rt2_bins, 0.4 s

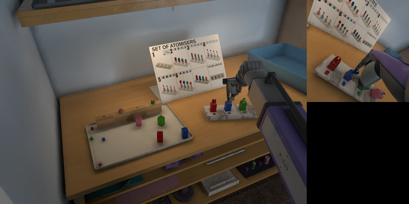R 571 -457 895, 0 0 -100, 76 -65 0, 3, tips 15 34 122, 16 64 122, 6 38 89, -9 33 81, -18 34 71. Base. Camera 170 331 1466, 63 -52 -57, -66 -75 -5

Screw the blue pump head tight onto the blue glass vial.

0 128 128 128 128 128 128 237 119 128 128 136 128 128 128 128 128 128 128 128 128 128 128 128 128 128
